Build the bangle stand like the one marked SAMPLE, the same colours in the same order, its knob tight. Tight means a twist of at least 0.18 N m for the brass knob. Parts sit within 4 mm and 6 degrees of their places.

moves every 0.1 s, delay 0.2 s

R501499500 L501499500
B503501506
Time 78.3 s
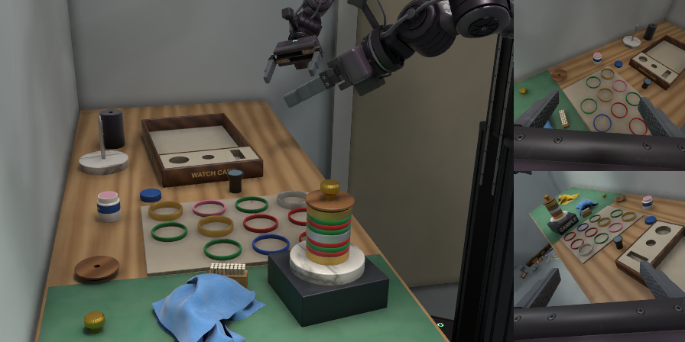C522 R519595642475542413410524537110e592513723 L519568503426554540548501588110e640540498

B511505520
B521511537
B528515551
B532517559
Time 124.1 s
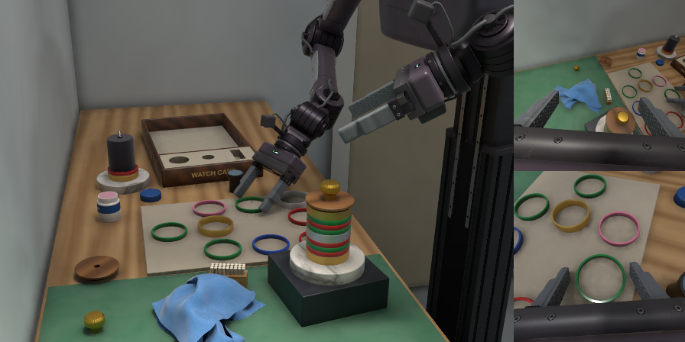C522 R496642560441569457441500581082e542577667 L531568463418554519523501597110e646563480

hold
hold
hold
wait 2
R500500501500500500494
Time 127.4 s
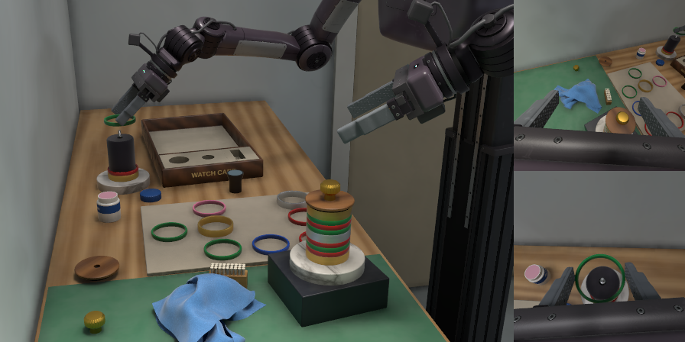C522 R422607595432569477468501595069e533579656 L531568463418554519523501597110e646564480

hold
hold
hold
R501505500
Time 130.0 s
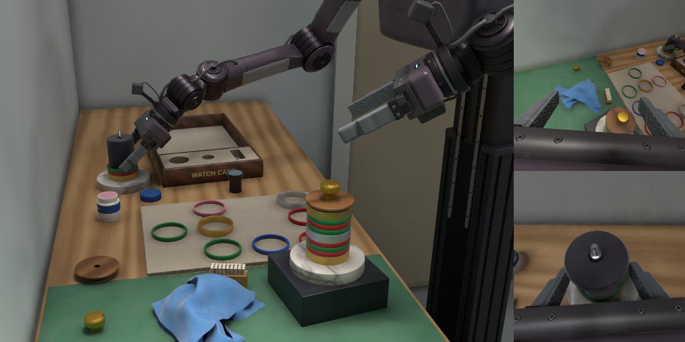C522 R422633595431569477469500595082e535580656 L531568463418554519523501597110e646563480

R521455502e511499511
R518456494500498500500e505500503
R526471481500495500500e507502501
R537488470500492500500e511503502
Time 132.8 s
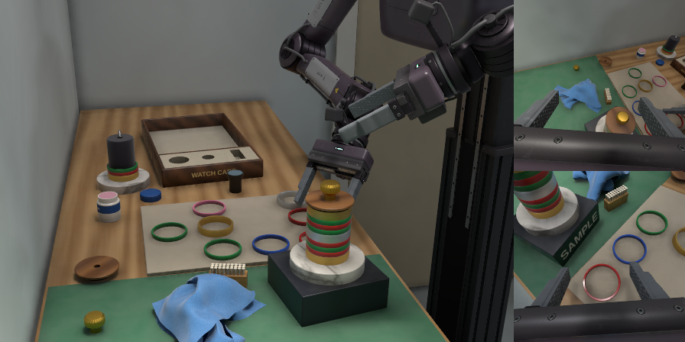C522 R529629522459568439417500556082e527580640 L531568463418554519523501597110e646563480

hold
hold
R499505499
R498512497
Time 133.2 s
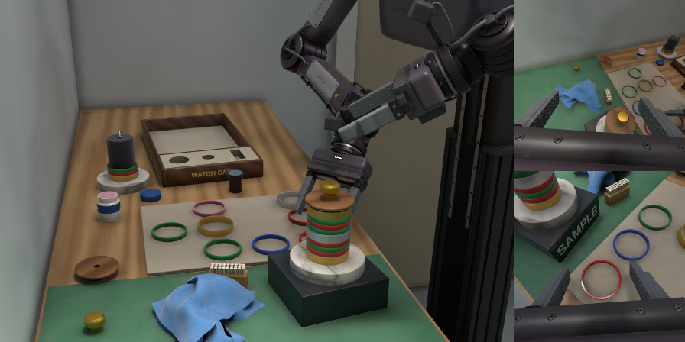C522 R529632522460568439417500555082e528581640 L531568463418554519523501597110e646563480

R498516497
R498517498
R500514500
R501511501
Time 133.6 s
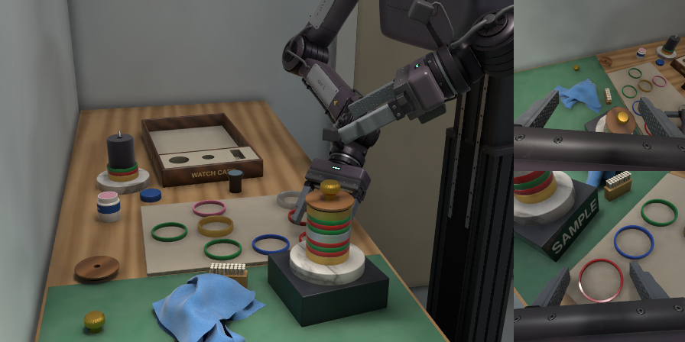C522 R528638521459568439417500555082e529581639 L531568463418554519523501597110e646563480

hold
R500501502
hold
R500500501500500500483
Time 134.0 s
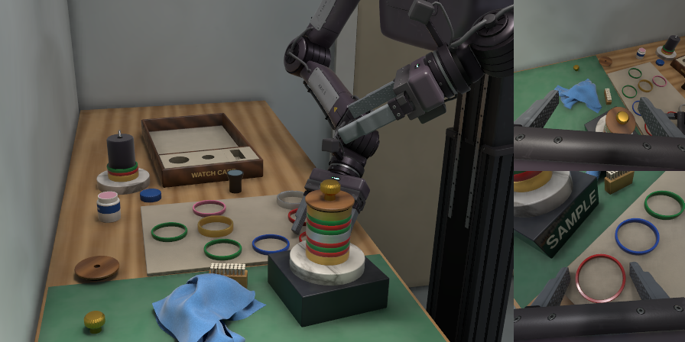C522 R528642520460568439417500555082e530582638 L531568463418554519523501597110e646563480

hold
hold
hold
hold
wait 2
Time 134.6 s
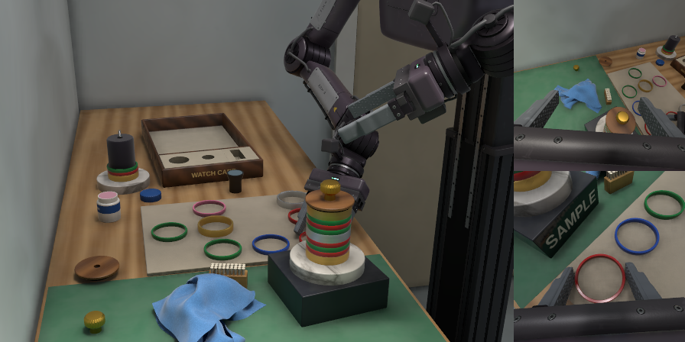C522 R528642520460568439417500555069e530582638 L531568463418554519523501597110e646563480

R501499501500500500494
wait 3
R500491501
R500480501
R500466502
R500454501
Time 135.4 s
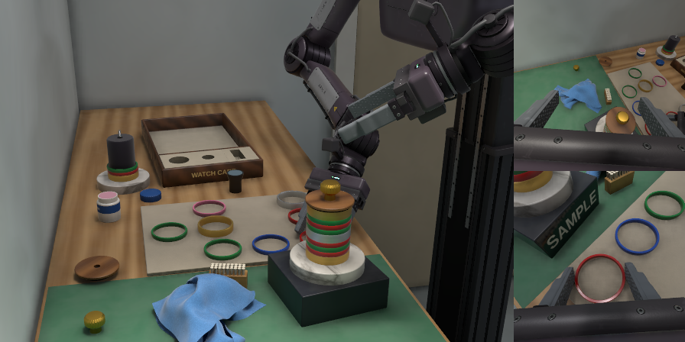C522 R528641520460568439417500555069e530582638 L531568463418554519523501597110e646563480

R500447501e492495501
R499446502500501500500e493496499
R492450507500502500500e493495503
R483458513500503500500e496496511
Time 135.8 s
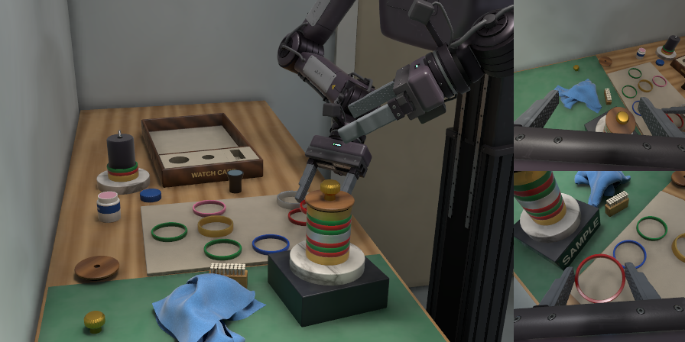C522 R528622520460568439416500555069e526580639 L531568463418554519523501597110e646563480

R470474522500505501500e506499523
R460490530500507500500
R456498533499508500500
R455500534499508501500
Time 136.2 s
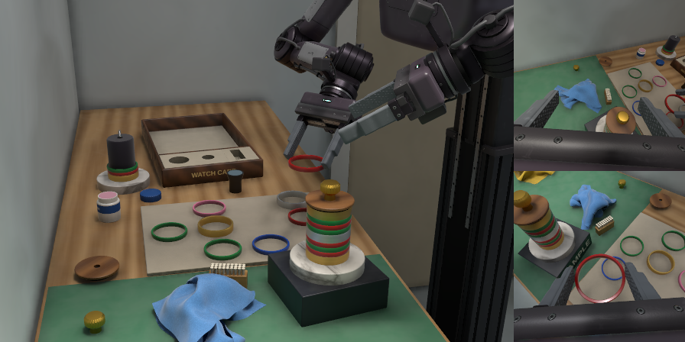C522 R520605526457568441419500559069e525578645 L531568463418554519523501597110e646564480

R455500533500507501500
R455500533500507500500e527504518
R455499533500508500500e525505512
R455499534500508500500
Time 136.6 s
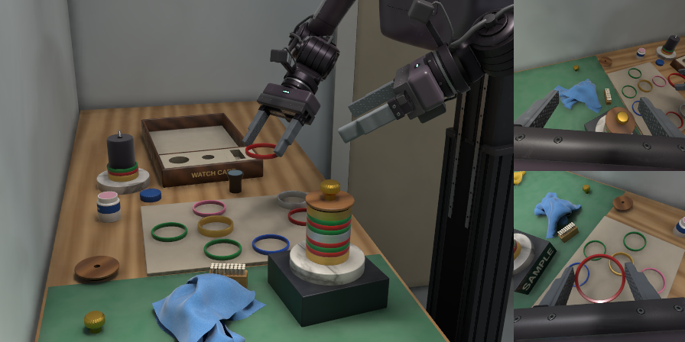C522 R500604540450568446427500568069e534578659 L531568463418554519523501597110e646563480

R455499534500507500500
R455500534500507500500
R455499533500508500500e502502499
R455498533500508501500e499502497
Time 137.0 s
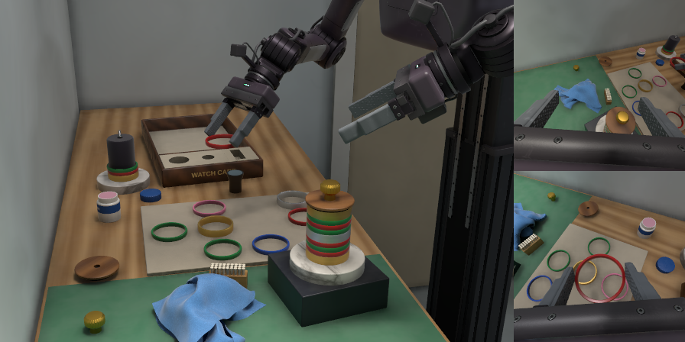C522 R479604554445568452435500576069e543580663 L531568463418554519523501597110e646563480

R456499533500508501500e495500497
R456499533500507500500e491498497
R456499534500507500500e489497496
R456499534500508500500e487497496
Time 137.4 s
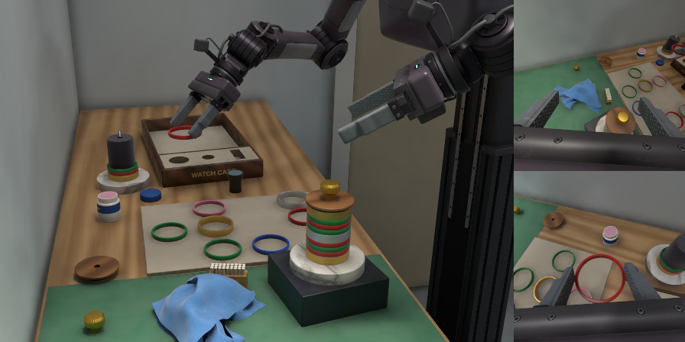C522 R459604568439568459444500583069e543580663 L531568463418554519523501597110e646564480

R456499534500508500500e485496496
R456499533500507500500e483495495
R458499532500507501500e483494495
R461500530501507501500e483494496
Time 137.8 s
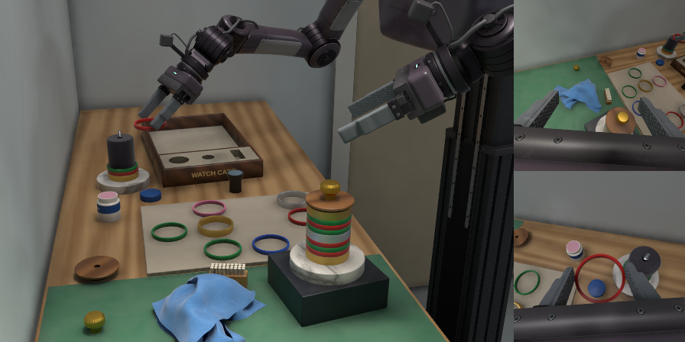C522 R439604583435568466454500589069e538578662 L531568463418554519523501597110e646563480

R474506521500505500500
R488511511500502500500
R497507504
hold
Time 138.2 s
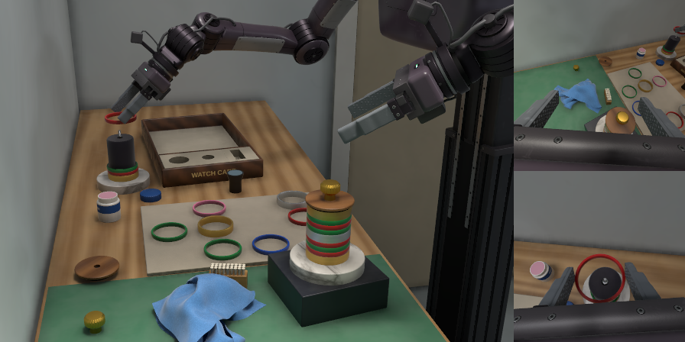C522 R422606594432568472462500593069e532576660 L531568463418554519523501597110e646564480

hold
hold
R501506500
R502512500
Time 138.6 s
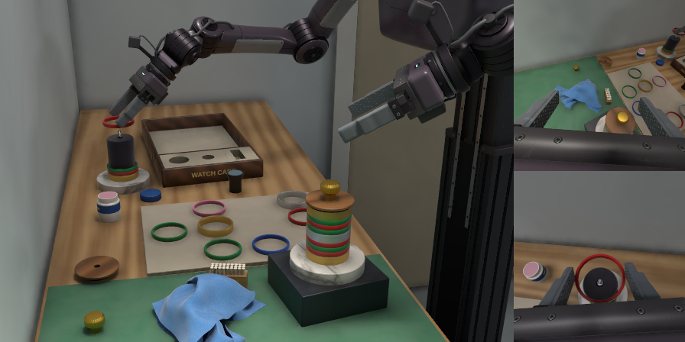C522 R421608595432568473462500593069e531576660 L531568463418554519523501597110e646564480

R502515500
R501516501
R501516501
R501516501
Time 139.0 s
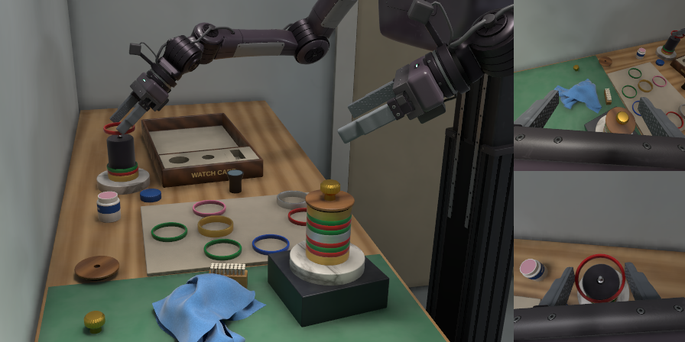C522 R421612595432568473462500593069e532576661 L531568463418554519523501597110e646564480

R501520501e503504495
R501525501
R501525500
R501522501
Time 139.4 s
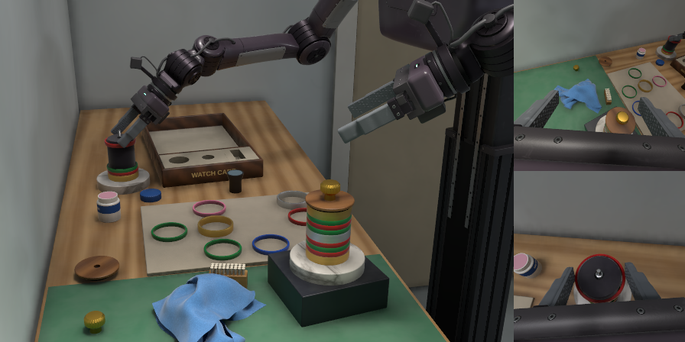C522 R421621595432568473462500593069e533577660 L531568463418554519523501597110e646564480

R501516501
R501510501500500500513
R501504501
hold
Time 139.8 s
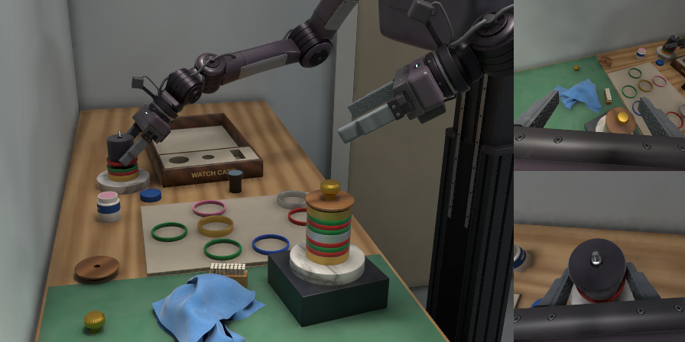C522 R421631595432568472462500593069e533578659 L531568463418554519523501597110e646564480

hold
hold
hold
R506493503
R515487504
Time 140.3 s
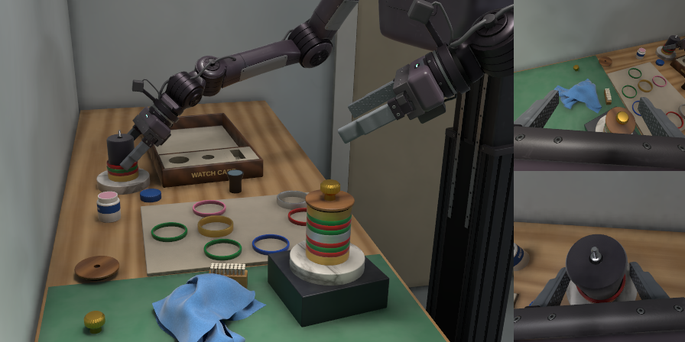C522 R421632595432568473462500593082e533578658 L531568463418554519523501597110e646564480

R529484503500499500500e519500516
R541483499500497500500e525500520
R548489492500496500500e526498519
R551496485500495500500e524497516
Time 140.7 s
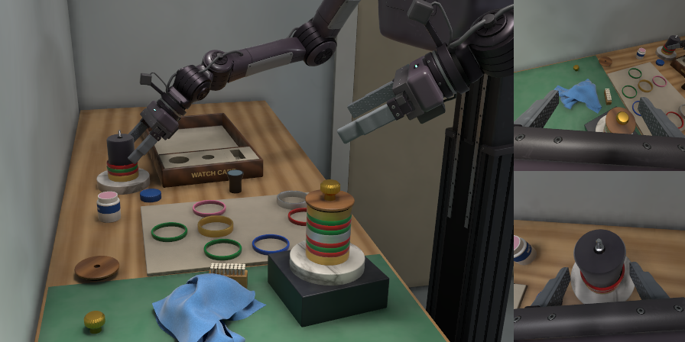C522 R428627596432568472462500592082e538578663 L531568463418554519523501597110e646563480

R552500481500495499500e523497515
R552501481500494499500e521496514
R552500481500494500500e520495513
R553499482500494500500e518494512
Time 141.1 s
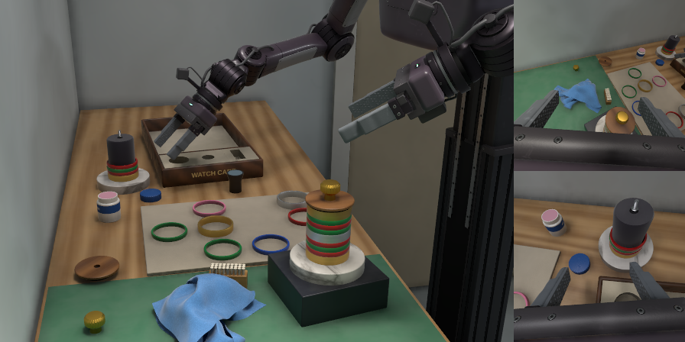C522 R450625590435569468455500589082e549576672 L531568463418554519523501597110e646563480

R553499482500494499500e516494510
R552500482500495499500e515495508
R552501482500495500500e514497506
R553501482500494500500e514499503
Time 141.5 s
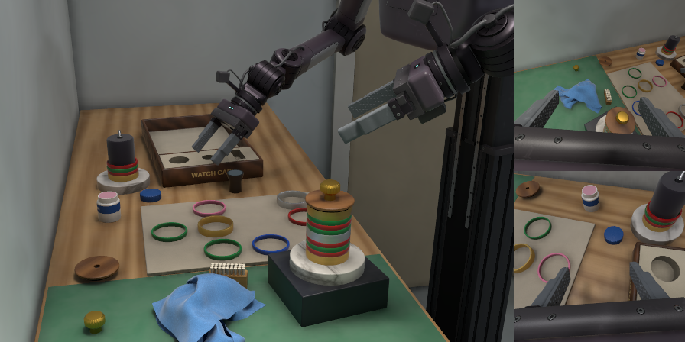C522 R474624582439569462447500585082e558574677 L531568463418554519523501597110e646563480

R552503482500494500500e514501500
R552506482500494500500e507502498
R550511483500494499500e500503497
R545514485500495499500e495504495
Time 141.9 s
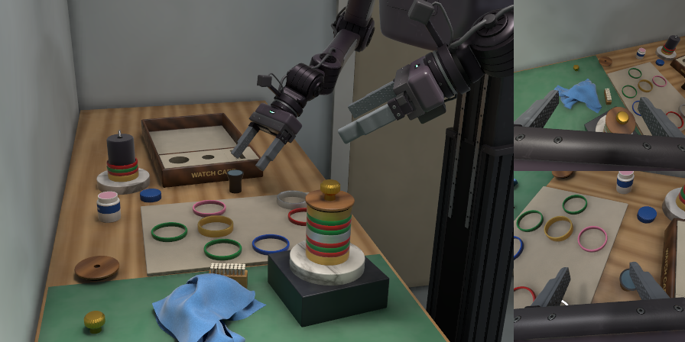C522 R497625574442569457440500580082e564573679 L531568463418554519523501597110e646563480

R534513489500496500500e497505494
R522509494
R511504498500499500500
hold
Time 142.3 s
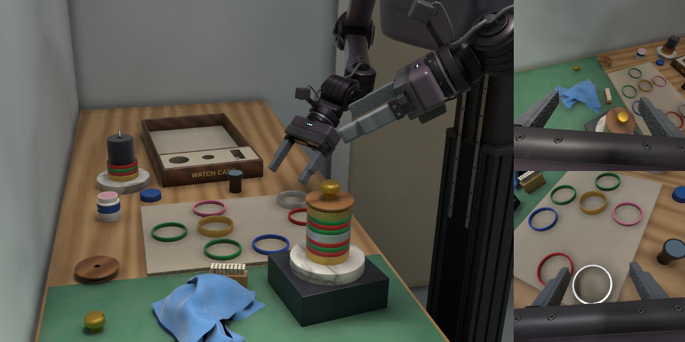C522 R517631567446570453434500575082e564574677 L531568463418554519523501597110e646563480

R500500501
hold
hold
hold
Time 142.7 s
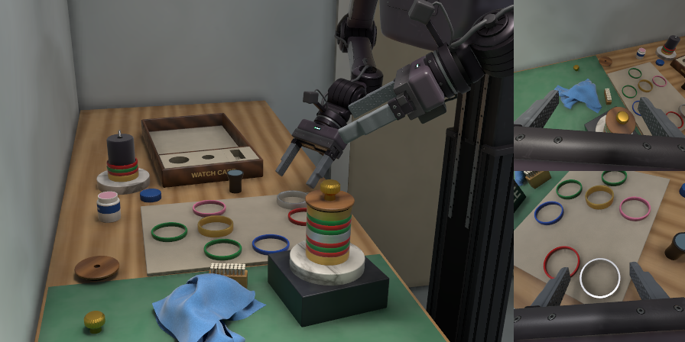C522 R519632566447570452433500574082e565575677 L531568463418554519523501597110e646563480

R499506499
R498514497
R497517497
R498517498
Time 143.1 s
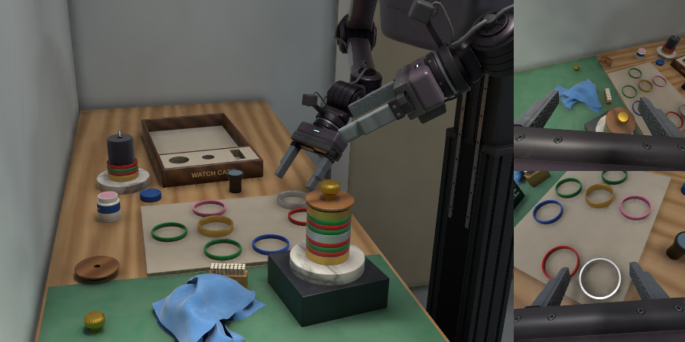C522 R519634566447570452433500574082e565575676 L531568463418554519523501597110e646563480

R499515500
R500512501
R501506501
hold
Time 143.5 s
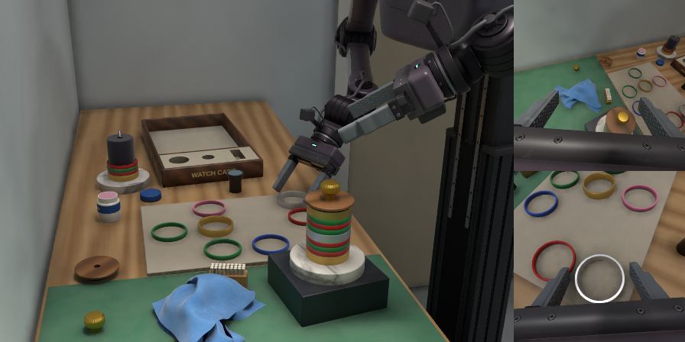C522 R518641565447570452433500575082e564577673 L531568463418554519523501597110e646563480

hold
R500500501500500500483
hold
hold
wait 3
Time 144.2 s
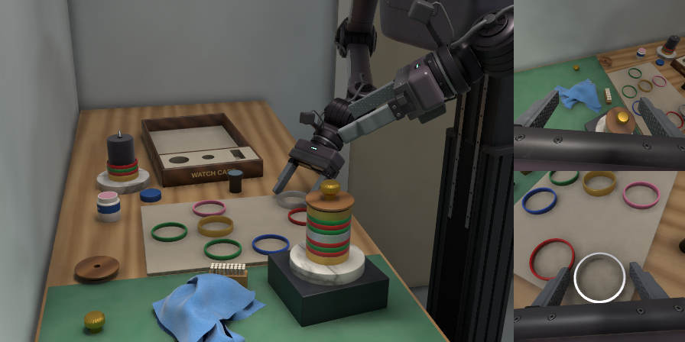C522 R518642565447570452433500574082e564578673 L531568463418554519523501597110e646563480

hold
R501500501500500500495
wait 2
Re493499501
Re479497502
Re470496502
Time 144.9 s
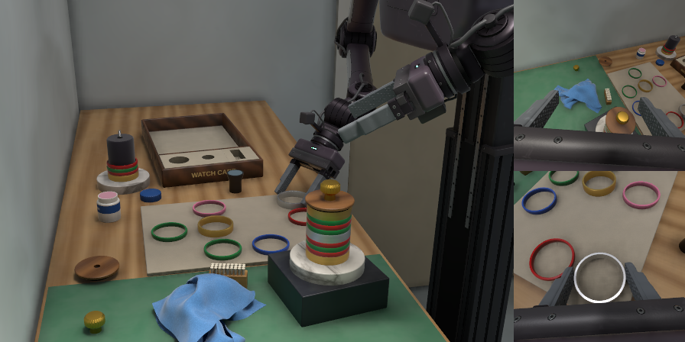C522 R518642565447570452433500575069e564578673 L531568463418554519523501597110e646563480

Re468495501
Re469495499
Re470495497
Re471494496
